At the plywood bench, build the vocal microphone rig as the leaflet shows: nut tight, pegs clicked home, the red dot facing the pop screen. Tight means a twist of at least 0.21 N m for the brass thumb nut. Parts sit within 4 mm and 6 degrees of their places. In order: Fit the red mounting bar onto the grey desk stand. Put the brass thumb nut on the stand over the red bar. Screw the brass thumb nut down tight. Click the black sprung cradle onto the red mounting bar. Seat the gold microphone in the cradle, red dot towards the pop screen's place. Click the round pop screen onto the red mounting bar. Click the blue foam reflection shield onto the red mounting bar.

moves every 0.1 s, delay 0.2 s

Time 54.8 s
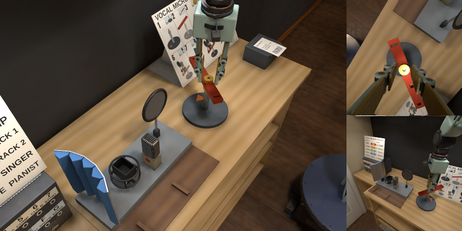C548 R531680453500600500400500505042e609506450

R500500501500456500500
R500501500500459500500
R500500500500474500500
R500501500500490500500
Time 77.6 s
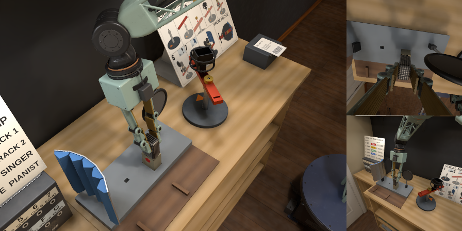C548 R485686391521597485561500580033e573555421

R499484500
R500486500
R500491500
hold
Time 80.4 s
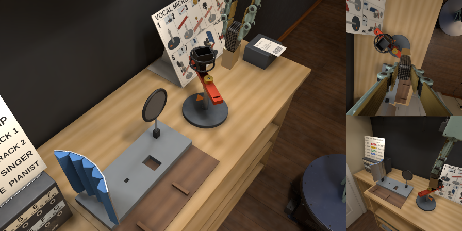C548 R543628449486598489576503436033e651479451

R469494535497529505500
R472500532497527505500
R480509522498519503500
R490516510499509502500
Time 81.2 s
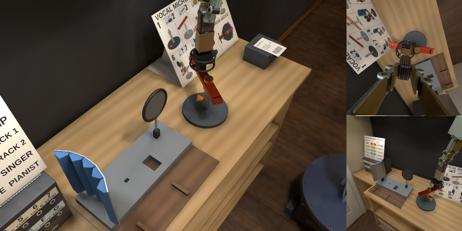C548 R527630468475596492531500405033e644482458

R500504500
R501507500500501500500
R501509500
R501509500
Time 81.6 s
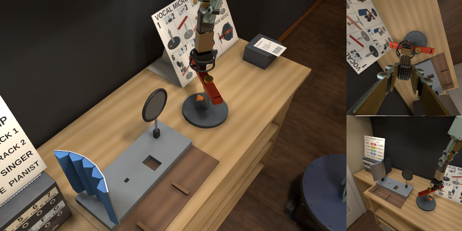C548 R527632468475596492531500405033e643483458

R500510501
R500512500
R500512500
R500513500
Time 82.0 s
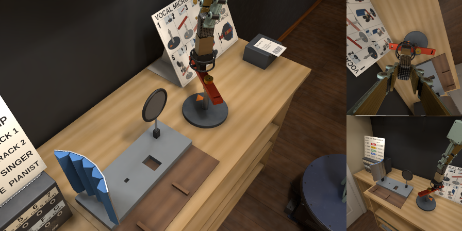C548 R527636468475596492530500405033e641484459

R500513500
R500511500
R500506500
hold
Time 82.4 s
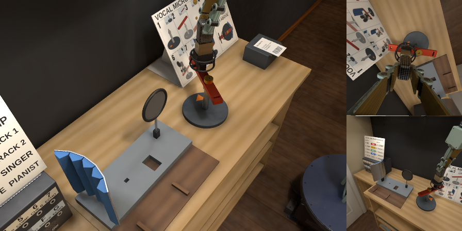C548 R527642468475596492530500405033e638486459

R501503500
hold
R501504500500500500519
R500504500
hold
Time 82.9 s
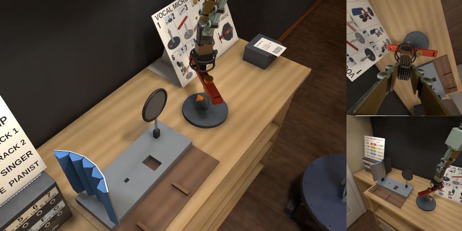C548 R527642468475596492530500405033e638486459

hold
hold
hold
R501498500
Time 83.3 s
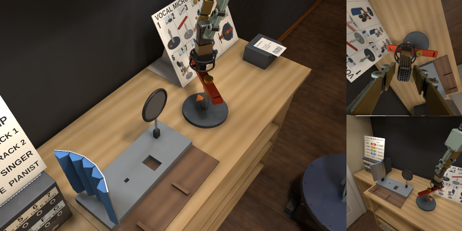C548 R527643468475596492530500405052e638486459

R503488501
R505477501501499500504
R503469498503494501500
R497470492506487501513
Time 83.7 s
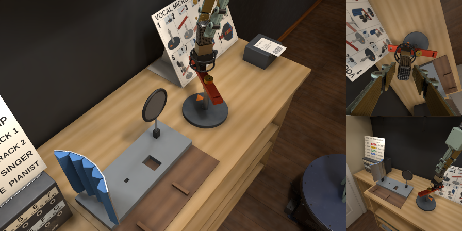C548 R528638469475596493531501405054e641484459

R485486484510477502500
R474504476513470502510
R469516471515466502500
R471516469516465502510
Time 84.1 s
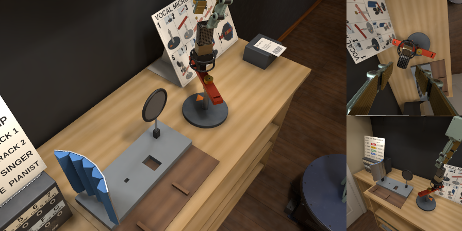C548 R523632463474596497556513419075e642483454

R476514467516465502500
R479515465516466501511
R482516463516466501500
R485515462516465500511
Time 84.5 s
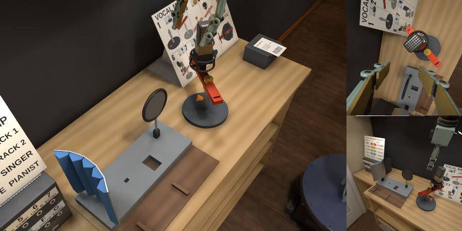C548 R511639448472596507590528466095e632489445

R486514461516466499500
R486514461516466498510
R486515461516467498500
R486515462516467497511
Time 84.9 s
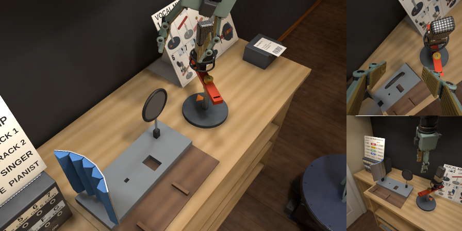C548 R506644434470594514595528513114e625494434

R486515461517467496500
R485515462517467495509
R486518466516470495500
R485521473513474496500
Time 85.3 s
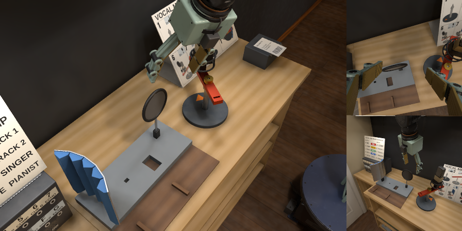C548 R500650418468592522578513561132e618500422

R488523486508484498500
R491520498503493500500
R495512503
hold
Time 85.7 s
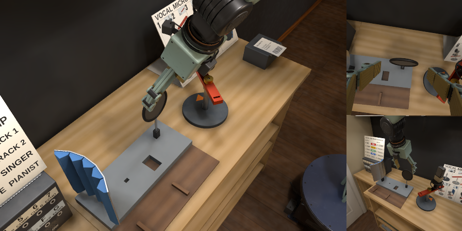C548 R495659411466590526561499580132e611508414

hold
hold
R496510502
R493519505499500499500
